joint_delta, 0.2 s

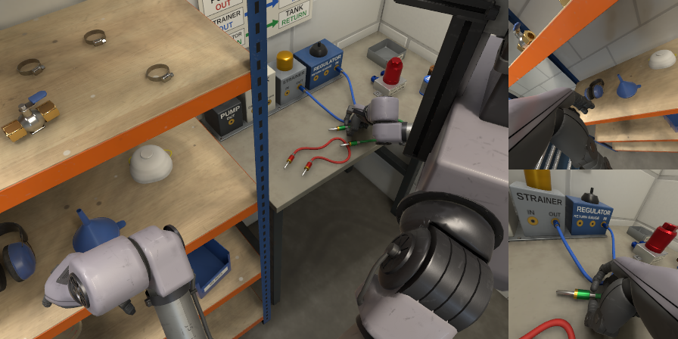R joints -33 32 109 -10 -57 106, 320 -478 0, 31 17 -94, 30 -95 -7, 4, tips 16 36 109, 23 65 111, 5 43 74, -11 40 66, -27 38 59. L joints 25 43 128 44 -106 26, 487 385 346, 0 0 -100, -100 0 0, 96, tips 15 12 123, 26 -105 124, 5 -106 125, -16 -106 122, -40 -102 103. Torso joints 638. Base. Camera 117 501 996, 31 -55 -78, -89 -46 -4

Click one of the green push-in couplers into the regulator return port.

R501494498507498495496t500504499i500500499m500500500r500500500l500500500 L499504501504502502500 B500500500
